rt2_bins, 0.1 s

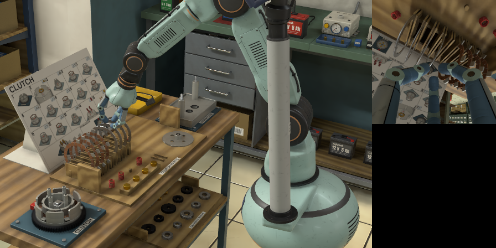R 525 84 168, 39 -1 -92, -1 100 -1, 17, tips 0 -17 147, 15 8 146, -14 8 147. Base. Camera -481 1501 1049, 41 -79 -46, -88 -48 3

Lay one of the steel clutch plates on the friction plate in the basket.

0 128 128 128 128 128 128 224 128 128 128 128 128 128 128 128 128 128 128 128
